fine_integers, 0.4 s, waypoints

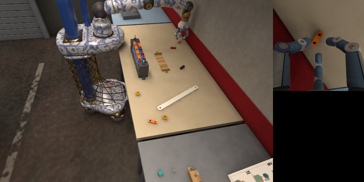R 717 -14 898, 0 0 -100, -64 77 0, 39, tips 0 -28 147, 24 14 147, -24 14 146. Base. Camera 72 -1174 1607, 15 64 -75, 98 -19 3
71673,-1408,89820,-10680,29506,5,3930,0,-2793,14659,2370,1385,14670,-2367,1414,14616,0,0,0

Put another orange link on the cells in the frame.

71682,-1495,86784,-10668,29501,-3,3149,0,-2293,14659,1970,1085,14671,-2067,1214,14616,-37,-65,-2
